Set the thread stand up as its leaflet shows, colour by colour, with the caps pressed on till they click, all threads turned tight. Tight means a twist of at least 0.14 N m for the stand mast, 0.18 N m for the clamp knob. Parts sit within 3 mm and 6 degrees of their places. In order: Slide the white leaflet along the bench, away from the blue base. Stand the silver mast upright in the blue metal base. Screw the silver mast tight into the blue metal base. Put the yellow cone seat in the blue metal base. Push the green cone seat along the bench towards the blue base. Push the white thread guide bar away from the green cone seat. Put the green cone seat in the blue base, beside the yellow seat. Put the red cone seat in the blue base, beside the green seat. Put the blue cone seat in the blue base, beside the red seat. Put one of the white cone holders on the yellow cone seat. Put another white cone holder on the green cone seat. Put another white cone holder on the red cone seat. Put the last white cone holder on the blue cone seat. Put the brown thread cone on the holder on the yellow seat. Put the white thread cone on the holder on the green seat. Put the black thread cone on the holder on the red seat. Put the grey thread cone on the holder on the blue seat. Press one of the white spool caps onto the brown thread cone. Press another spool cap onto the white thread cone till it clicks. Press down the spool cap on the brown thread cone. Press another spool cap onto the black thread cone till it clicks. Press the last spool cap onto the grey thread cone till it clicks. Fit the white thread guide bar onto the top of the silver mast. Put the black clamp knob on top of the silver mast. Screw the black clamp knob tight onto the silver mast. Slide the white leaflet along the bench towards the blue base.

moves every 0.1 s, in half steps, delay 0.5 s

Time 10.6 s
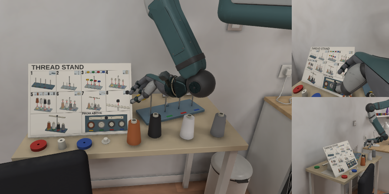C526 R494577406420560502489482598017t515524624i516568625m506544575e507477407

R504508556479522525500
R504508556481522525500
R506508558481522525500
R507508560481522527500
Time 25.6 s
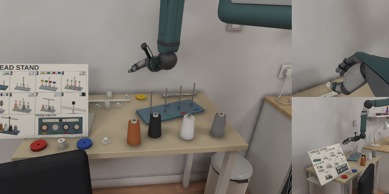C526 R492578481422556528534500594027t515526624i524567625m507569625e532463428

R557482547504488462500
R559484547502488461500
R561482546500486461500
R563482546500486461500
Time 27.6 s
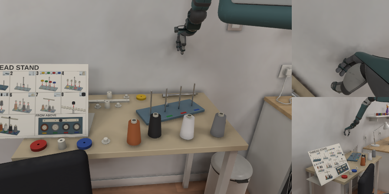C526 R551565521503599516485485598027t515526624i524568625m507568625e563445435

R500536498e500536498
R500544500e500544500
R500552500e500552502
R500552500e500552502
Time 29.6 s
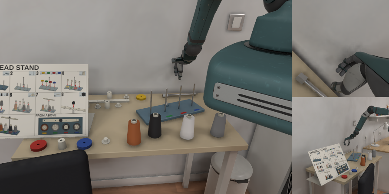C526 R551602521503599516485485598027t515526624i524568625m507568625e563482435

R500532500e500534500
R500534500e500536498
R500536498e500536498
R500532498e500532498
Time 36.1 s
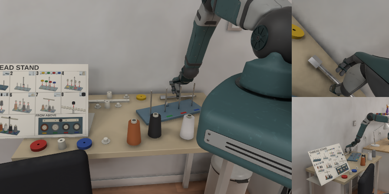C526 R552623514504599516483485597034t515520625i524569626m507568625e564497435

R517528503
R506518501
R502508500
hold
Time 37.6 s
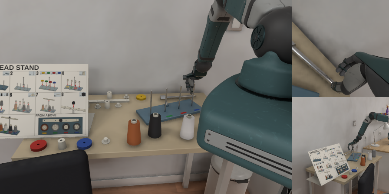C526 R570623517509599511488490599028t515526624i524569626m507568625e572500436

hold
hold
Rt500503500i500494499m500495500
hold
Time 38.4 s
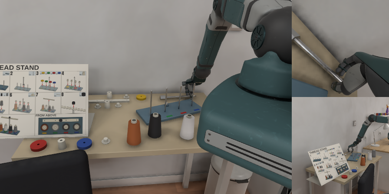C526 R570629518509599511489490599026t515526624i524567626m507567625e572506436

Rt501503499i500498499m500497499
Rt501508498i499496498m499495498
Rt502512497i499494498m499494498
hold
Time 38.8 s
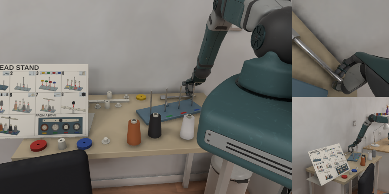C526 R570629517509599511489490599018t515529624i524562626m507562625e572506436

Ri500496499m500496498
Rt501507498i499496499m500495498
Ri499495499
Rt501508498
hold
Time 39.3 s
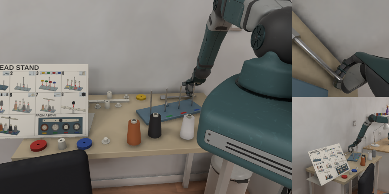C526 R570630517509599511488490599009t515534623i523558624m506559624e572506437

Rm500495499
hold
R500498500
R497482497
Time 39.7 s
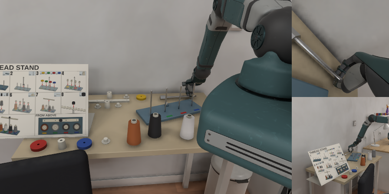C526 R570630518509599511488490599009t515534623i523557625m506559624e572506437

R493460495502498500500t501510498i500495499m499494498
R489440494
R482428494502498500500
R474424493502496500500t501511497i499494498
R466428495502494500500
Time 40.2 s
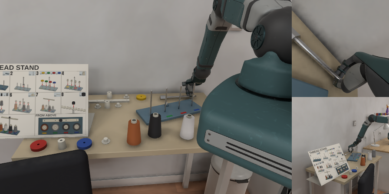C526 R570630517509599511488490599009t515534623i523557625m507558625e571505436

R462436502501488496500
R457444509502482489500
R455454518504474483500
R454464524506470478500
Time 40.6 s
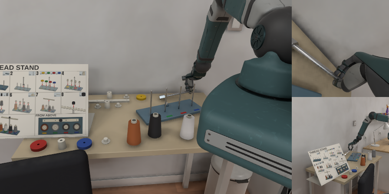C526 R567617516509599513487488598008t515534624i524557625m506558625e570492433

R452470525509466476500
R451472519511466475500
R450472513513466475500
R448474507515466474500
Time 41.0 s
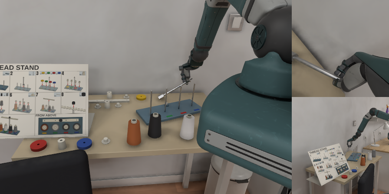C526 R559605517513598516476487596008t515534624i524557625m506557625e566484430

R447476499517466476500
R445480493519468475500
R448482485522468477500
R449484480522470477500
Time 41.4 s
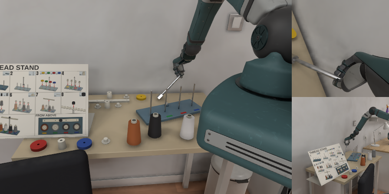C526 R550598522525593527452488587008t515534624i524557625m506557625e561483429

R451488474524470477500
R452492467526472476500
R455496461528474478500i498493497
R458498458528476478500
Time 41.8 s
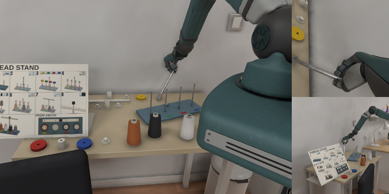C526 R540593523532583545431488572008t515534624i524557625m506557625e555481427

R466502458526478480500
R473506461523484485500
R481506469518488490500
R487506478510492492500
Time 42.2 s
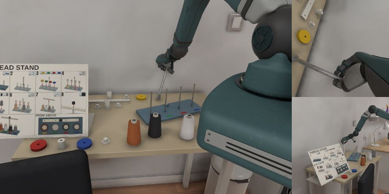C526 R531590518534568565416490554008t515534624i524557625m506557625e550479425

R494504489505496495500
hold
R500504500
hold
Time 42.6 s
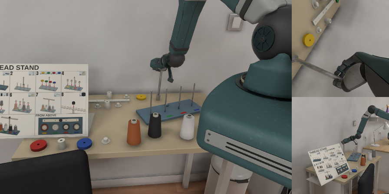C526 R524589510531550581409493540007t514534624i523556625m506557625e546481425

hold
R497502495502498500500t503511496i499494498
R494502491504498499500
R496502493504498499500
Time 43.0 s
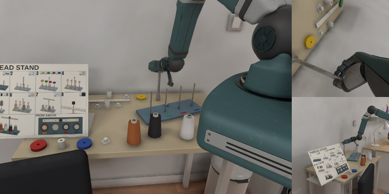C526 R523589508530546583407494537007t514534624i523556625m506557625e545481425

hold
hold
hold
Rt501506498i499497499m500498499
Rt500500501i500499500m500499500
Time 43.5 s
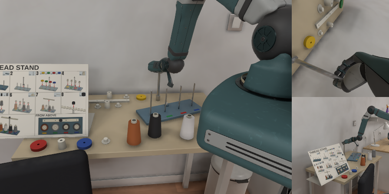C526 R522589507530544585407494536007t514534624i523557625m506557625e545481425

Rt500498500i500502500m500502500
Rt500496500i500504500m500504500
Rt501490500i501513500m500513500
Rt501488500i500514500m500514500
Rt501492500i500510500m500510500
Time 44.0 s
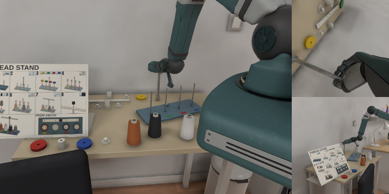C526 R522589507530544585407494536009t514533624i523557625m506557625e545482425

hold
hold
hold
hold
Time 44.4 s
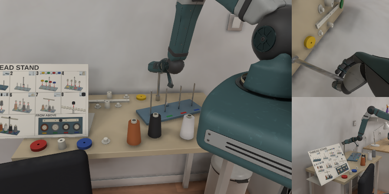C526 R522589507530544585407494536029t515524624i524568625m506568625e545482425

R500496500
hold
Rm501500500
R500498500494500501500
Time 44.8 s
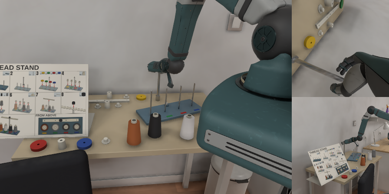C526 R522589507530544585407494536036t515521624i523572625m506572625e545482425

R500498502487504505500
R500496502475508509500
R501494504464512514500
R499492506457518517500
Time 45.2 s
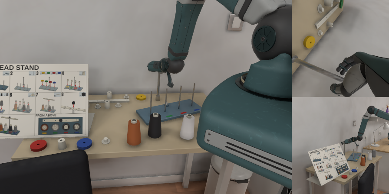C526 R522589507530544585407494536036t515521624i523572625m506572625e545481424

R499490506456522522500
R501490506456526524500
R501492506458530525500
R502494508462532524500
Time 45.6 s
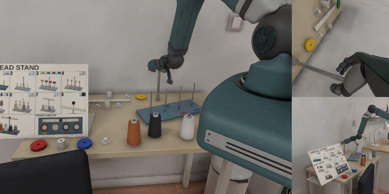C526 R522589507531558575409495541036t515521624i523572625m507572625e546477422

R502496508465534526500
R502496508469538527500
R501498506471540529500
R503498505475540528500
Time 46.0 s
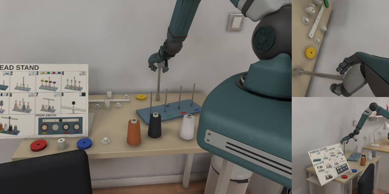C526 R522588507530582548419496558036t515521624i523572625m507572625e548472420

R503498505479540527500
R505500505483538526500
R505500503488534521500
R504500501492528518500t500504500i500496500m500496500
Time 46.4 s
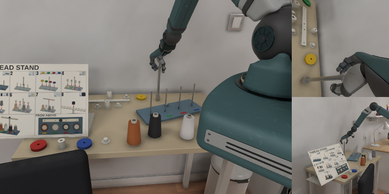C526 R522588508522595520438498578036t515521624i523572625m507572625e549472420

R502500502493522516500
R502500502496516511500t500504500i500496500m500496500
Rt500501500i500501500m499500500
Rt500505500i500498500m499498500
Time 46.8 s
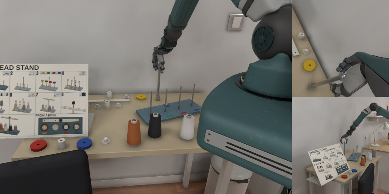C526 R523588508508600504461499592036t515521624i523572625m507572625e551473421

Rt500501500i501500500m500499500
Rt500505499i500497499m500497499
Rt500501500i500499500m500499500
Rt500499501i500500501m500500501
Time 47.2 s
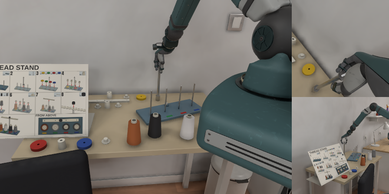C526 R523588508500600500473500596028t515525624i523568625m507568625e551473422

R500500498t500499501i500501501m500501501
R499500494498500500500t500505499i500498499m500497499
Rt500502500i500498500m500499500
Rt500506498i500497499m500497499
Rt500499500i500499500m500500501
Rt500503500m500498500
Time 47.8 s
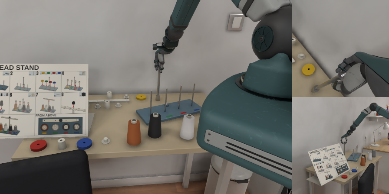C526 R523588508500600501472500596024t515527624i524567625m506567625e551473422

Rt500507499i499497500m500496499
Rt500500501i500498501m500498500
Rt500501500i500499500m500498500
Rt500505499i500497499m500496499
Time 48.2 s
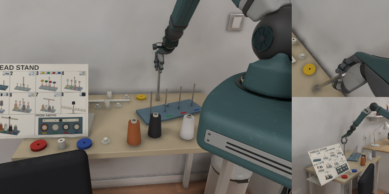C526 R523588507500600500473500596017t515532623i524564625m506564625e551472421

Rt501508497i500496498m500495498
Rt500501501i500497501m500496501
Rt499495501i500503501m500502501
Rt500501500i500501500m500501500
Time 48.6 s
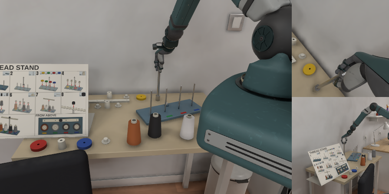C526 R523588507500600500473500596013t515534624i523563625m506562625e551472421

Rt501509497i499496498m500496498
Rt501508498i500496499m500496499
Rt500504500
Rt500504499
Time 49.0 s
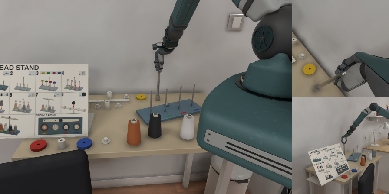C526 R523588507500600500473500596009t515536624i524561625m506559625e551472421

R500498498t500506498i499497499m500497499
R500492498
R500486500t500506498i499496499
R500480500
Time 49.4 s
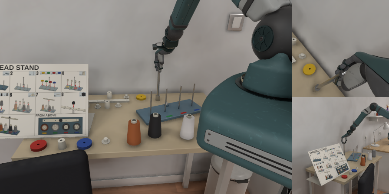C526 R523588507500600500473500596006t516538623i524560625m506558624e551472421

R500484500
R500490500t500507498
Rt501508497m500496498
Rt501509497i499495498m500495498
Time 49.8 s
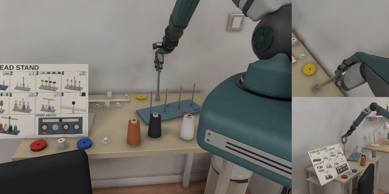C526 R523587507500600500473500596005t516539623i523560625m506558625e551471421

Rt501510497i499494498
hold
hold
R504484491
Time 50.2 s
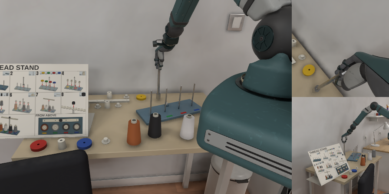C526 R523584507500600500473500596005t515539623i523560625m506558625e552470420

R509468476
R521454453502500500500
R528452433
R534454421502502500500
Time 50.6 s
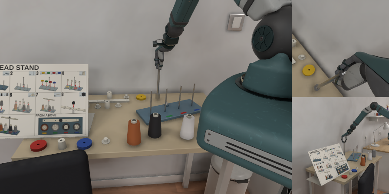C526 R523584507500600500473500596004t516539623i523560625m507557625e552470420

R533462423
R527480435
R522500450500500500500
R514518470
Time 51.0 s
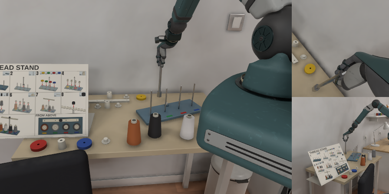C526 R526577499500600501473499596004t516539623i523560625m507557625e554461413

R507526486
R503520495
hold
R500500500500500500500
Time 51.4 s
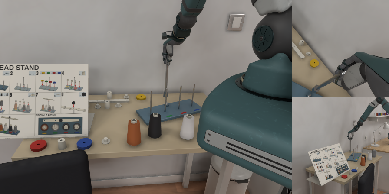C526 R532572485500600502473498596004t516539623i524560625m507557625e557452404

hold
hold
hold
R502504500
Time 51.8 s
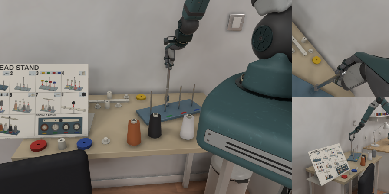C526 R533576483500600502474498596004t516539623i524560625m507557625e557453405

R503508497
hold
R502502500
hold
